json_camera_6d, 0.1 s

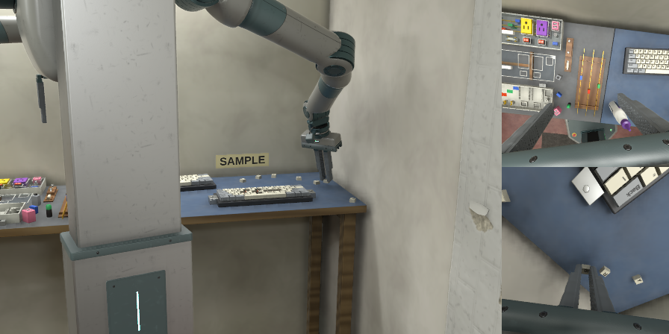R 259 34 1971, 18 86 48, -81 -14 57, 15. L -547 -150 1717, 0 97 23, 89 -10 44, 128. Base. Camera 1334, 0 -97 -24
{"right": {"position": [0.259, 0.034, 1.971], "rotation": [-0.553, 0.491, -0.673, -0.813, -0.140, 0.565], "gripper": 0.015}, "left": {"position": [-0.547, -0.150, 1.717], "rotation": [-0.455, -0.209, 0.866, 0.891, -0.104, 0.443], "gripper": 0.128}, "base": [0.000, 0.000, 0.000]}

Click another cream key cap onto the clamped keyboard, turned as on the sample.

{"right": {"position": [0.236, 0.010, 1.946], "rotation": [-0.606, 0.480, -0.634, -0.770, -0.152, 0.620], "gripper": 0.010}, "left": {"position": [-0.547, -0.150, 1.716], "rotation": [-0.455, -0.209, 0.866, 0.891, -0.106, 0.443], "gripper": 0.128}, "base": [0.000, 0.000, 0.000]}
